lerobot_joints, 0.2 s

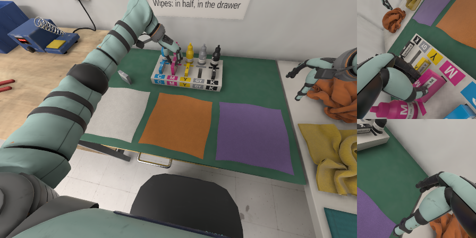R joints 122 96 -106 125 -127 65 -134, 520 -291 941, 0 0 -100, 100 0 0, 81, tips 13 -8 104, 18 86 105, 3 86 106. L joints 84 36 -36 49 126 -103 -37, 663 129 878, 6 -3 -100, 5 100 -2, 10, tips 13 -27 104, 17 -49 105, 3 -50 105. Torso joints 151. Base. Head 10 48. Camera 197 13 1242, 45 12 -89, 17 -98 -4
{"right_j1.pos": 122.5, "right_j2.pos": 95.6, "right_j3.pos": -106.5, "right_j4.pos": 125.1, "right_j5.pos": -126.6, "right_j6.pos": 65.0, "right_j7.pos": -134.4, "right_grip.pos": 100, "right_thumb_x.pos": 13.2, "right_thumb_y.pos": -7.6, "right_thumb_z.pos": 104.1, "right_index_x.pos": 17.8, "right_index_y.pos": 86.3, "right_index_z.pos": 105.2, "right_middle_x.pos": 3.2, "right_middle_y.pos": 86.1, "right_middle_z.pos": 105.5, "left_j1.pos": 83.7, "left_j2.pos": 35.5, "left_j3.pos": -36.1, "left_j4.pos": 49.3, "left_j5.pos": 125.9, "left_j6.pos": -103.4, "left_j7.pos": -37.4, "left_grip.pos": 13, "left_thumb_x.pos": 13.0, "left_thumb_y.pos": -26.8, "left_thumb_z.pos": 103.9, "left_index_x.pos": 16.6, "left_index_y.pos": -49.3, "left_index_z.pos": 105.3, "left_middle_x.pos": 3.0, "left_middle_y.pos": -50.0, "left_middle_z.pos": 105.0, "t1.pos": 151.3, "forward.pos": 0.0, "left.pos": 0.0, "turn_left.pos": 0.0, "pan.pos": 10.0, "tilt.pos": 48.1}

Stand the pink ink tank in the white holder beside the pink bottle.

{"right_j1.pos": 122.5, "right_j2.pos": 95.6, "right_j3.pos": -106.5, "right_j4.pos": 125.2, "right_j5.pos": -126.6, "right_j6.pos": 65.0, "right_j7.pos": -134.4, "right_grip.pos": 100, "right_thumb_x.pos": 13.2, "right_thumb_y.pos": -7.7, "right_thumb_z.pos": 104.5, "right_index_x.pos": 17.7, "right_index_y.pos": 86.4, "right_index_z.pos": 105.5, "right_middle_x.pos": 3.3, "right_middle_y.pos": 86.4, "right_middle_z.pos": 105.5, "left_j1.pos": 84.5, "left_j2.pos": 34.9, "left_j3.pos": -36.4, "left_j4.pos": 47.5, "left_j5.pos": 126.7, "left_j6.pos": -104.6, "left_j7.pos": -37.2, "left_grip.pos": 0, "left_thumb_x.pos": 13.8, "left_thumb_y.pos": -40.4, "left_thumb_z.pos": 99.9, "left_index_x.pos": 16.5, "left_index_y.pos": -39.5, "left_index_z.pos": 101.7, "left_middle_x.pos": 3.6, "left_middle_y.pos": -46.6, "left_middle_z.pos": 103.7, "t1.pos": 151.4, "forward.pos": 0.0, "left.pos": 0.0, "turn_left.pos": 0.0, "pan.pos": 10.0, "tilt.pos": 48.1}
